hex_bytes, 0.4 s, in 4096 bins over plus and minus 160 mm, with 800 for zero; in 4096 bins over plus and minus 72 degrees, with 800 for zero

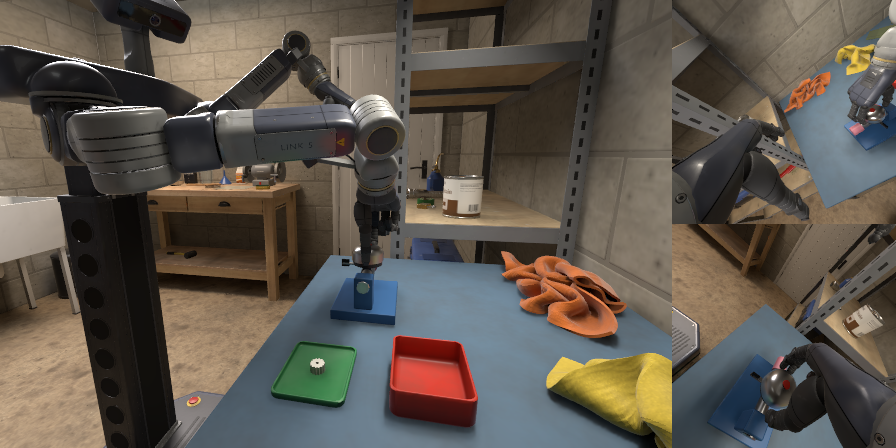R 57 172 565, -1 100 -1, 17 1 99, 63, tips 15 8 124, 23 86 126, 6 86 125, -10 41 66, -21 39 60. L 15 -35 798, 0 100 0, -98 0 19, 96, tips 15 12 123, 23 -106 124, 6 -106 125, -10 -40 66, -21 -39 60. Base. Camera 279, 0 21 98, 100 1 0

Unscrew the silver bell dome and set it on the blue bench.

8028027FB7FC7FAC5A5808008008008008008008008008008008008008008008008008027FF800800800000800800800800800800800800800800800800800800800800800800
